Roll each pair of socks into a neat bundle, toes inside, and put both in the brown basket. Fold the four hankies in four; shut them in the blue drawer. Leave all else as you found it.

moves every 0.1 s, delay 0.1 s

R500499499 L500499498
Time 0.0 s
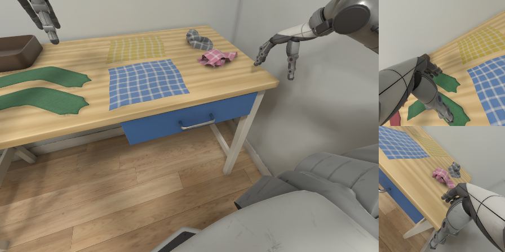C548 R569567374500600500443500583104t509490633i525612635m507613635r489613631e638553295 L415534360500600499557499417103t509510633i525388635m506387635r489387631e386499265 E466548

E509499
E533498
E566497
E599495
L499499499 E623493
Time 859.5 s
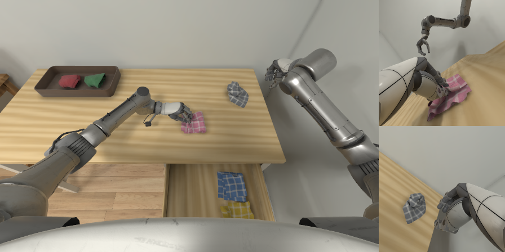C556 R587619388500598517500483598028t515529634i525573636m507573635r489573631e624605280 L497666370562579500421562500000t517460635i525444636m506443637r489448631e407614301 E500556

L499499499t502482494
Lt501486495i498508497m500503497r500497500
Lt500498498i500495500m500494499r499488501
Lt498509499i499490499m500486499r500484501
Lt498512499i500483500m500486499r500483500
Lt498513500i500485499r500489499
Lt499506500i500492500m500496500
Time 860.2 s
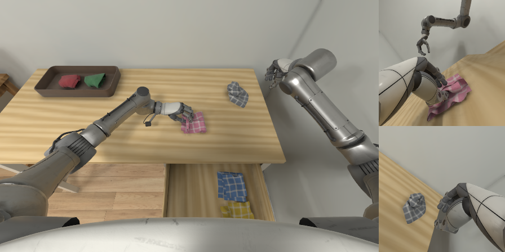C556 R587619388500598517500483598028t515529634i525573636m507573635r489573631e624605280 L497666370562579500421562500025t515470634i525429636m507428635r489429632e408614301 E500556

hold
Li500501500r500499500
hold
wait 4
L497500498501500502500
L495500497501500505500
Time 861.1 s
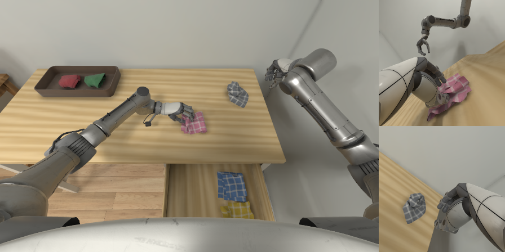C556 R587619388500598517500483598028t515529634i525573636m507573635r489573631e624605280 L497666370561579500421561500028t515472634i525427635m507427635r489427631e407614300 E500556

L492501497500500507500
L489501497500500508500
L487500497500500507500
L488499497500500505500
L487499498500500504500
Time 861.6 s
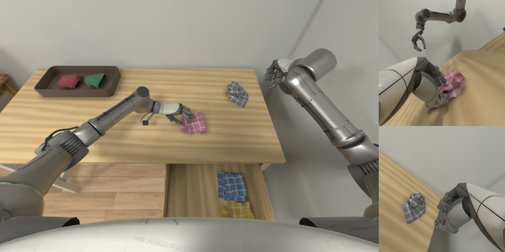C556 R587619388500598517500483598028t515529634i525573636m507573635r489573631e624605280 L491668369551586500414551500028t515472634i525427635m507427635r489427631e401611301 E500556

L487499498500500504500
L488498498500500504500
L488496499500500503500e492491503
L488493499501500503500
L490491499500500503500
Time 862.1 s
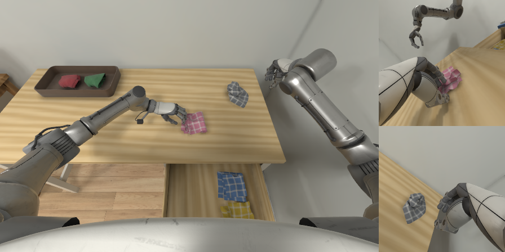C556 R587619388500598517500483598028t515529634i525573636m507573635r489573631e624605280 L484667369545589500411545500028t515472634i525427635m507427635r489427631e395607301 E500556

L493489499500499505500
L497486500500497505500
L498486501500496505500
L499486501500497505500
L499486501500497505500
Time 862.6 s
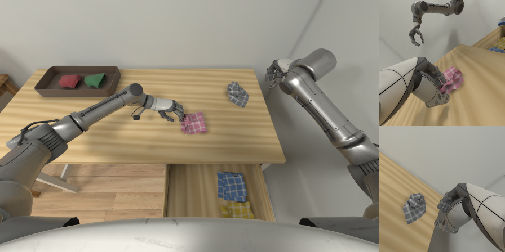C556 R587619388500598517500483598028t515529634i525573636m507573635r489573631e624605280 L482661370536593502407537496028t515472634i525427635m507427635r489427631e390601302 E500556

L500486501500497504500
L500489501500497503500
L500492500
hold
L499497500500500500500
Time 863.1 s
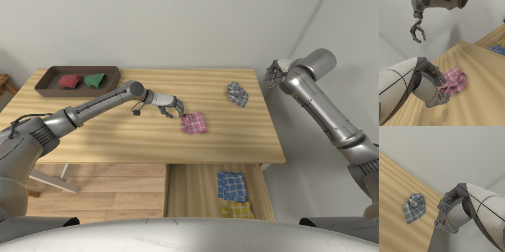C556 R587619388500598517500483598028t515529634i525573636m507573635r489573631e624605280 L481655371531595503405531492028t515472634i525427635m507427635r489427631e388597303 E500556

hold
L500499499
hold
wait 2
L500499498
hold
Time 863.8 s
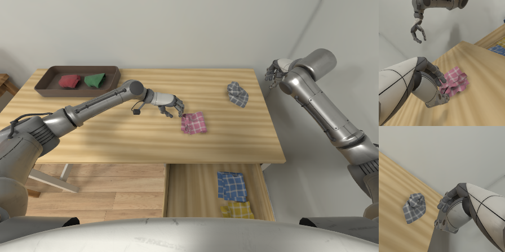C556 R587619388500598517500483598028t515529634i525573636m507573635r489573631e624605280 L481655371531595503405531492028t515472634i525427635m507427635r489427631e388597303 E500556

hold
hold
L502499499500497501500t499503500i500496500m500496500r500496500
L504499499499493502500t499507500i500493500m500493500r500493500e498495502
L507498498499489503500t498510500i500490500m500490500r500490500
L510497498499486504500t498511500i500489500m500490500r500489500
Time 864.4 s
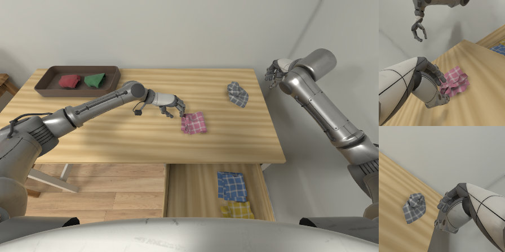C556 R587619388500598517500483598028t515529634i525573636m507573635r489573631e624605280 L483655371528596504405529485037t514476634i525422635m507422635r488422631e386595304 E500556

L512497497499486504500t498511500i500489500m500489500r500489500
L512497497499485503500t498511500i500489500m500489500r500489500
L512498497499485503500t499508500i500492500m500492500r500492500
L511498498499485503500
L511498498499485503500
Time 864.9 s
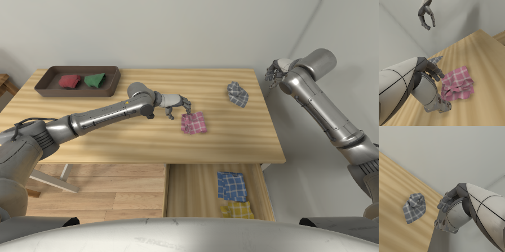C556 R587619388500598517500483598028t515529634i525573636m507573635r489573631e624605280 L489654370520598507411521459069t512492634i525406635m507406635r488406631e390603300 E500556

L511499498499485504500
L512499498499485504500
L512500498499485504500
L511499499499485503500
L511499499498484502500
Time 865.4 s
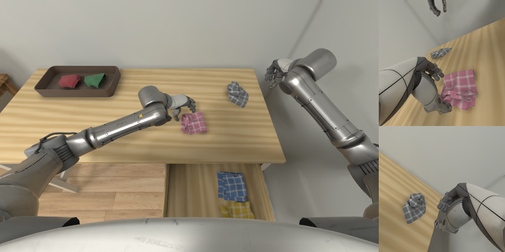C556 R587619388500598517500483598028t515529634i525573636m507573635r489573631e624605280 L495654370511599509425514435070t512492634i525406635m507406635r488405631e401615296 E500556

L512500498498484502500
L512501498498485502500
L513502499497486502500
L513502499497485502500
L513502498498485502500
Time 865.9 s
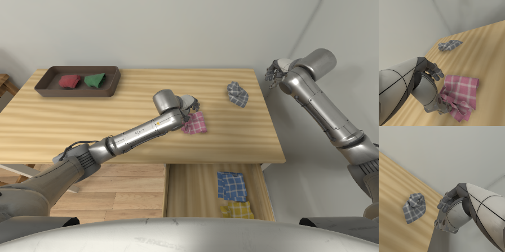C556 R587619388500598517500483598028t515529634i525573636m507573635r489573631e624605280 L502655370505600506447508416070t512492634i525406635m507406635r488405631e416623295 E500556

L512503498498485502500
L512504498498486502500
L511505498497485502500e526503502
L510505499497485502500e521498507
L509505499498485501500e518495510
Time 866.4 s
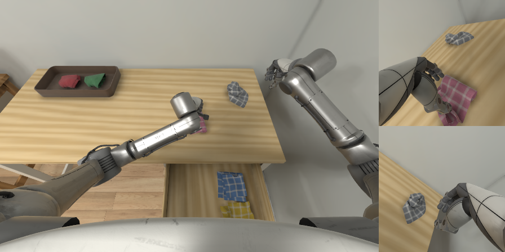C556 R587619388500598517500483598028t515529634i525573636m507573635r489573631e624605280 L508657369501600501473501404070t512492634i525406635m507406635r488405631e429625295 E500556

L507508499499485501500e518498505
L505512499500486501500
L504512499500489500500
L503510499500492500500
L501506499500495500500
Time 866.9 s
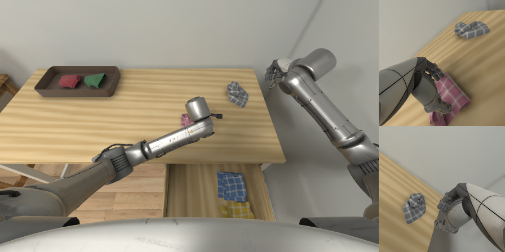C556 R587619388500598517500483598028t515529634i525573636m507573635r489573631e623605280 L512663369500600499498499400070t512492634i525406635m507406635r488405631e438626295 E500556

hold
hold
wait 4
L498499500
hold
L499499499
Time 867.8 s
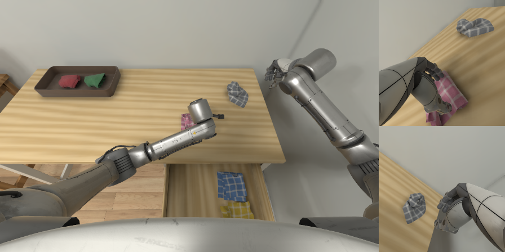C556 R587619388500598517500483598028t515529634i525573636m507573635r489573631e623605280 L512664369500600499500499400070t512492634i525406635m507406635r488405631e439626294 E500556

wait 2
L497500499
L495502499
L492504498
L489505498
L488504499501501500500
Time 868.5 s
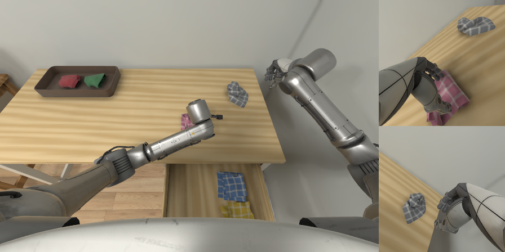C556 R587619388500598517500483598028t515529634i525573636m507573635r489573631e623605280 L510666369500600499500499400070t512492634i525406635m507406635r488405631e436627293 E500556

L488503499
L488503499
L487502499
L487502499
L488501499
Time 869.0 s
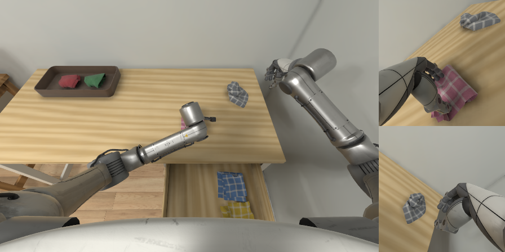C556 R587619388500598517500483598028t515529634i525573636m507573635r489573631e624605280 L503668369500600500499500400070t512492634i525406635m507406635r488405631e431628291 E500556

L488500499
L487500499e489498500
L487500499
L487500499
L487499499
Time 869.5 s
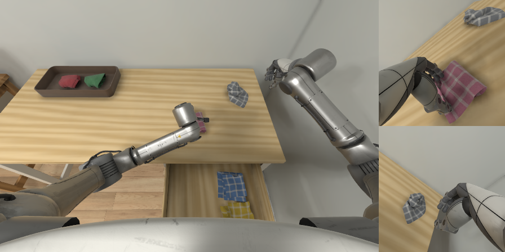C556 R587619388500598517500483598028t515529634i525573636m507573635r489573631e624605280 L497669369500600500500500400070t512492634i525406635m507406635r488405631e425629290 E500556

L488499499
L487500499
L487500499
L487499499
L487498499
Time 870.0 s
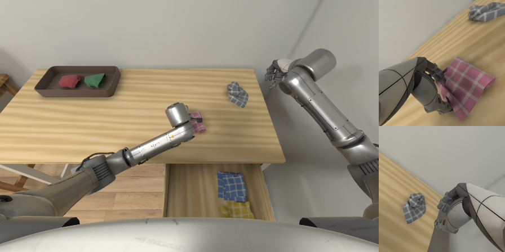C556 R587619388500598517500483598028t515529634i525573636m507573635r489573631e624605280 L491669369500600500500500400070t512492634i525406635m507406635r488405631e420629288 E500556

L487498500
L488498500
L488497499
L488496499
L490493499e491496503
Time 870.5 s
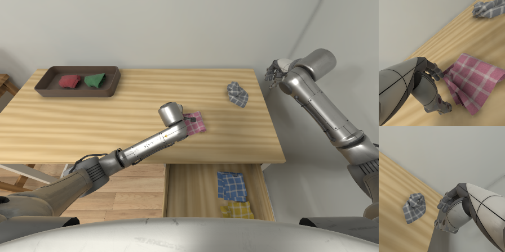C556 R587619389500598517500483598028t515529634i525573636m507573635r489573631e624605280 L484668369500600500500500400070t512492634i525406635m507406635r488405631e415628286 E500556

L492490500
L494489501
L496488502
L497487502
L498488502
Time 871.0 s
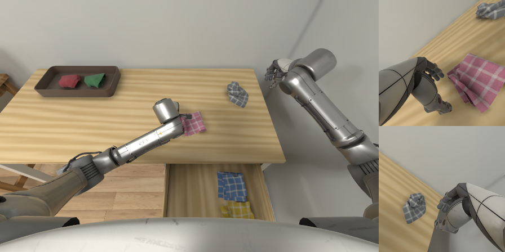C556 R587619389500598517500483598028t515529634i525573636m507573635r489573631e624605280 L481662370500600500500500400070t512492634i525406635m507406635r488405631e413626288 E500556

L498490501
L499493500
L499496500
hold
L499499499
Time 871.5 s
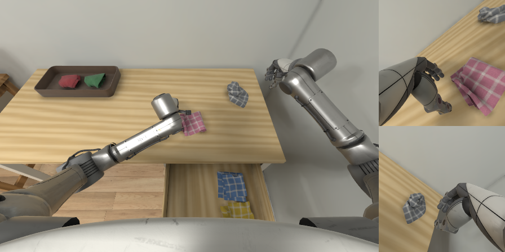C556 R587619388500598517500483598028t515529634i525573636m507573635r489573631e624605280 L481659371500600500500500400070t512492634i525406635m507406635r488405631e413625290 E500556

hold
L500499499t500499500i500502500m500502500r500502500
L503499501500499499500t501496500i500505500m500505500r500505500
L506499503500498499500t501493500
L510498506501498500500t501496500i500505500m500505500r500505500
L513498508501497500500t501497500i500505500m500505500r500505500
